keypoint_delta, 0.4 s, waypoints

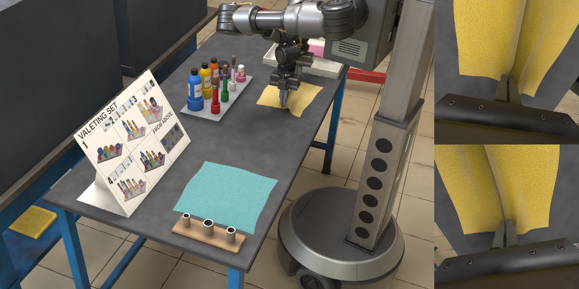R 339 1082 1892, 0 100 0, -92 0 39, 2. L 262 1082 1710, 0 100 0, 92 0 -40, 2. Base. Camera 1110, 0 60 80, 100 0 0

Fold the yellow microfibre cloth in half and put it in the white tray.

R500454500496500502504500499 L500454500496499501504499498 B500500500
